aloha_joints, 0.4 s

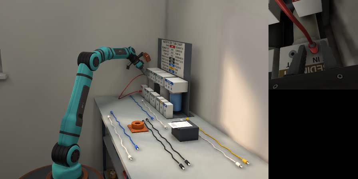R joints -44 21 73 -31 62 57, 779 557 199, 61 -4 -79, 6 100 0, 29. Camera -31 -1621 623, 30 92 -24, 95 -31 0
[-0.772, 0.370, 1.277, -0.546, 1.080, 0.995, 0.27]

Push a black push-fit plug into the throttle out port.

[-0.783, 0.325, 1.292, -0.531, 1.101, 0.966, 0.27]
